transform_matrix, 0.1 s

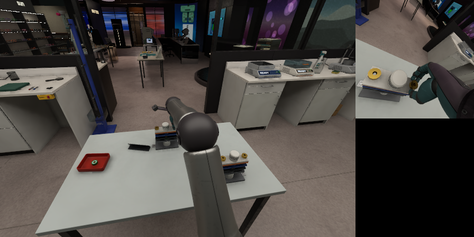R 725 -33 151, -1 0 -100, 93 -37 -1, 25, tips 13 28 124, 23 67 125, 6 68 125, -9 40 61, -21 39 55. Base. Camera 29 131 671, 81 -22 -54, -26 -97 0
matrix: 0.368 0.930 -0.007 0.725 0.930 -0.368 0.000 -0.033 -0.002 -0.007 -1.000 0.151; gripper: 0.025; thumb: 0.013 0.028 0.124; index: 0.023 0.067 0.125; middle: 0.006 0.068 0.125; ring: -0.009 0.040 0.061; little: -0.021 0.039 0.055
base: 0.000 0.000 0.000

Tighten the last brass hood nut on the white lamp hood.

matrix: -0.101 0.995 -0.007 0.725 0.995 0.101 0.001 -0.035 0.001 -0.007 -1.000 0.152; gripper: 0.026; thumb: 0.013 0.027 0.124; index: 0.023 0.068 0.125; little: -0.020 0.039 0.054
